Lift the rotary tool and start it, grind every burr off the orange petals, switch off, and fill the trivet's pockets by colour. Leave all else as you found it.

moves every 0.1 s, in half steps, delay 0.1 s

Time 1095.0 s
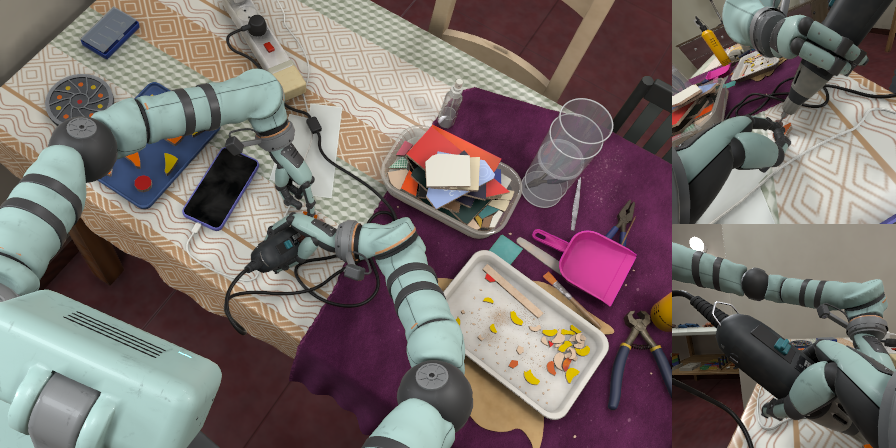C564 R498771364425557467444471577014t510514606i516545602m504536593e550724296 L503786394477592469408490538000t527435579i524407602m504467554e433727382

hold
R502496499
hold
hold
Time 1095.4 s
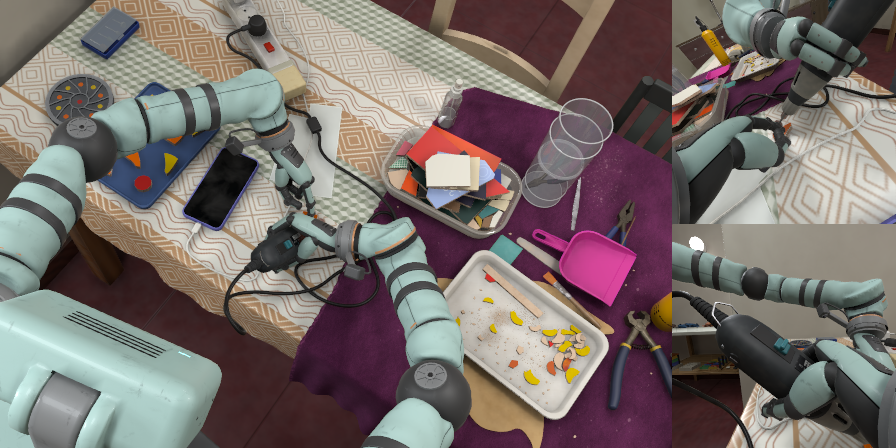C564 R498771364425557467444471577014t510514606i516545602m504536593e550724296 L503786394477592469408490538000t527435579i524407602m504467554e433727382

hold
R500496497500498500500
R500494497500496500500
R503494497
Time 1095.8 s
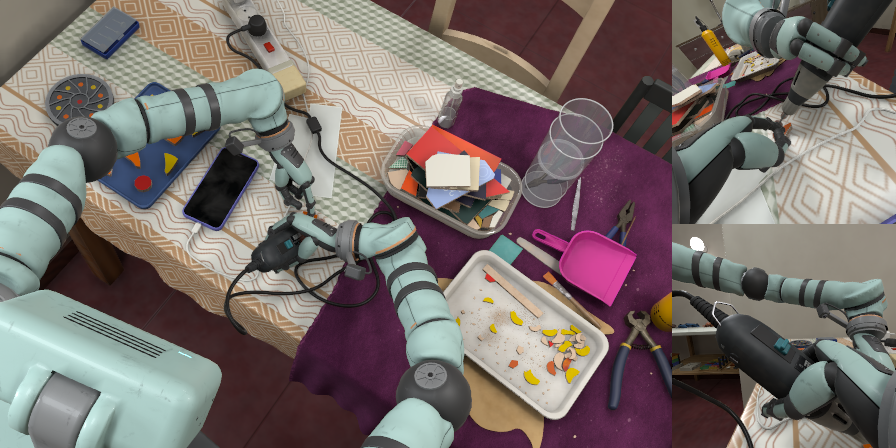C564 R498771364425557466443471577014t510514606i516545602m504536593e550724296 L503786394477592469408490538000t527435579i524407602m504467554e433727382

R503494497500496500500 Li495510503
hold
hold
hold
